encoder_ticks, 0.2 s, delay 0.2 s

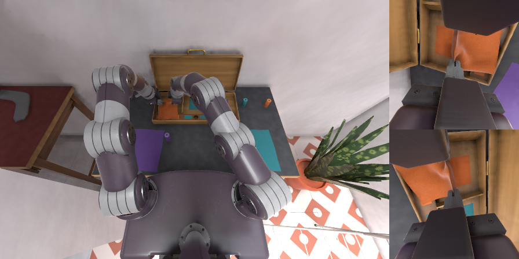R joints -29 74 -15 70 4 30 -66, 603 119 884, 30 20 -93, 95 0 31, 3. L joints 8 47 21 73 32 28 -128, 598 212 882, 29 -21 -93, -95 1 -30, 2. Torso joints 717. Base. Head 0 60. Camera 11 2 1576, 50 0 -87, 0 -100 0
1719,2893,1873,2843,2088,2387,1301,3,2142,2578,2284,2878,2415,2365,594,2,717,0,0,2048,2047,2730

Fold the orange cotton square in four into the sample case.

1743,3076,1857,2557,2073,2470,1292,6,2135,2734,2236,2719,2412,2374,612,0,717,0,0,2048,2047,2728
